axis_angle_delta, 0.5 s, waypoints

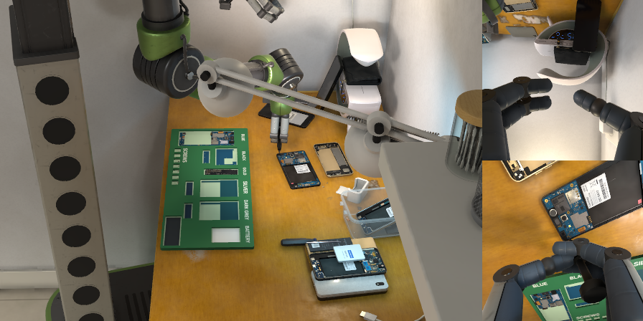R 392 3 47, -2 -2 -100, -42 -91 3, 0, tips 0 4 125, 12 -2 128, -12 3 128. L 438 165 303, 71 -29 -64, 35 94 -4, 24, tips 0 21 130, 12 -20 130, -12 -20 130. Base. Camera -116 -1398 1054, 23 78 -58, 96 -28 0

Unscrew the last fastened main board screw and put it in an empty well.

right position: -1.1 -0.2 -0.1; rotation: 0.00 0.01 1.00 73.1; thumb: 0.0 1.4 -1.3; index: 0.0 -1.4 -1.0; middle: 0.0 -1.2 -0.8
left position: 0.0 0.0 0.0; gripper: 2.4; thumb: 0.0 0.0 0.0; index: 0.0 0.0 0.0; middle: 0.0 0.0 0.0
base: 0.0 0.0 0.0
